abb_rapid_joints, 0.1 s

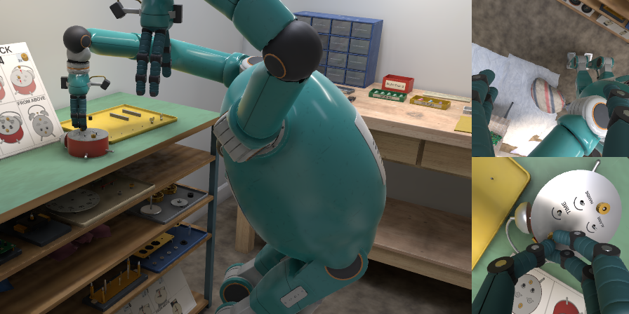R joints 120 49 -66 83 94 -101 -45, 573 -87 72, 1 0 -100, -27 96 -1, 0, tips 0 -3 142, 12 11 145, -12 0 143. L joints 78 144 -8 108 -32 115 -63, 247 362 328, 0 0 -100, 0 -100 0, 126, tips 0 75 145, 12 -74 147, -12 -74 147. Torso joints 330. Base. Camera 14 1334 559, 8 -93 -36, -99 -11 6
T_ROB_R: MoveAbsJ [119.8,48.8,-66.1,82.7,93.8,-100.6,-44.7], vmax, fine, tool0;
T_ROB_R: g_MoveTo 0.0;
T_ROB_R: Set_thumb [0.0,-2.6,142.4];
T_ROB_R: Set_index [11.5,10.9,145.0];
T_ROB_R: Set_middle [-11.5,-0.4,142.6];
T_ROB_L: MoveAbsJ [78.1,144.3,-7.9,107.6,-31.6,115.1,-63.0], vmax, fine, tool0;
T_ROB_L: g_MoveTo 126.1;
T_ROB_L: Set_thumb [0.0,75.1,145.4];
T_ROB_L: Set_index [11.5,-74.1,146.5];
T_ROB_L: Set_middle [-11.5,-74.1,146.5];
Set_torso [330.1];
Set_base [0.0,0.0,0.0];

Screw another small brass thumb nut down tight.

T_ROB_R: MoveAbsJ [118.9,48.7,-66.3,82.7,93.4,-100.2,-30.5], vmax, fine, tool0;
T_ROB_R: Set_thumb [0.0,24.1,122.7];
T_ROB_R: Set_index [11.5,-13.6,132.4];
T_ROB_R: Set_middle [-11.5,-16.9,132.0];
T_ROB_L: MoveAbsJ [77.8,144.2,-7.7,107.4,-31.7,115.1,-63.1], vmax, fine, tool0;
Set_base [-0.1,0.0,0.0];
